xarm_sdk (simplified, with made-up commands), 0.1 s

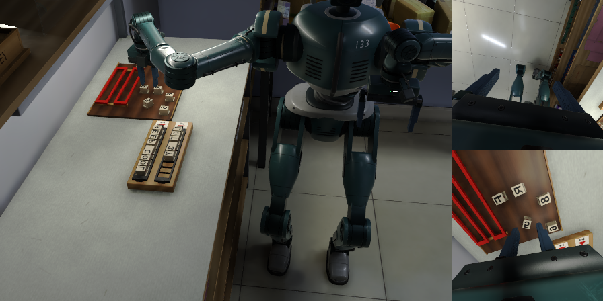R 58 -604 919, 1 0 -100, 9 100 0, 36. L 398 121 1069, 0 0 -100, 0 -100 0, 110. Base. Camera 1467 -58 1790, -77 -16 -62, -19 98 -1
right.set_servo_cartesian([58.4, -603.8, 919.1, -179.9, 0.5, 174.9])
right.set_gripper_position(275)
left.set_servo_cartesian([398.4, 121.4, 1069.0, 179.9, 0.0, 0.1])
left.set_gripper_position(850)
base.move(0.0, 0.0, 0.0)

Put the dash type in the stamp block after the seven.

right.set_servo_cartesian([-3.6, -634.4, 919.1, -179.7, 0.0, 173.4])
left.set_servo_cartesian([398.4, 121.4, 1069.0, 180.0, 0.0, 0.1])
base.move(0.2, 0.0, 0.0)
